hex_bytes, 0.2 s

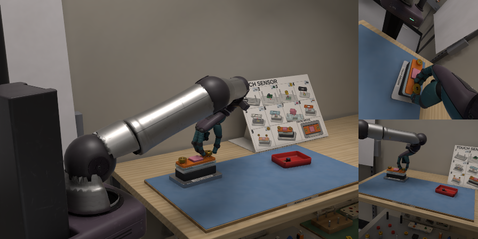R 93 470 1318, 0 100 0, -94 0 -34, 30, tips 15 25 125, 24 69 126, 6 70 125, -10 40 66, -22 39 59. Base. Camera 571, 0 26 96, 100 1 0

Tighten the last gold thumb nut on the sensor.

7F88017F88008049A5E9C80080C8008007F3801800800800800800800800800800800800800
